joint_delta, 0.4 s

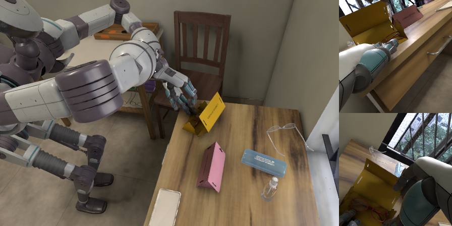R joints 146 16 -113 115 60 -96 128, 710 38 899, 20 -11 -97, 85 -47 23, 69, tips 21 13 153, 30 103 155, 6 102 155. L joints 120 65 -114 117 65 -11 23, 656 159 706, 7 -33 -94, -71 65 -29, 35, tips 73 -128 91, 37 -178 119, 6 -190 126. Torso joints 297. Base. Camera 766 -667 1548, -12 69 -71, 99 8 -10

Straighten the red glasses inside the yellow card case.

R477482465462492502482484t500508500i500490500m500490500 L526478471490548467484485t500500500i500501500m496519517
